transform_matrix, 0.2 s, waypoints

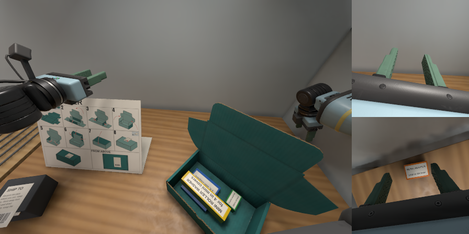R 500 -655 881, -13 -38 -92, -95 32 0, 75. L 608 187 1161, 91 -41 -9, -41 -91 0, 47. Base. Head -8 42. Camera 192 -11 1329, 74 -10 -67, -14 -99 0
right matrix: -0.291 -0.948 -0.128 0.500 -0.870 0.318 -0.377 -0.655 0.399 0.002 -0.917 0.881; gripper: 0.075
left matrix: 0.088 -0.412 0.907 0.608 -0.036 -0.911 -0.411 0.187 0.995 0.003 -0.095 1.161; gripper: 0.047
base: 0.000 0.000 0.000
head: -0.139 0.733

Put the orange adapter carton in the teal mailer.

right matrix: -0.299 -0.945 -0.134 0.489 -0.867 0.328 -0.376 -0.654 0.399 0.003 -0.917 0.853; gripper: 0.072
left matrix: 0.086 -0.413 0.907 0.608 -0.038 -0.911 -0.411 0.187 0.996 0.001 -0.093 1.161
head: -0.140 0.733
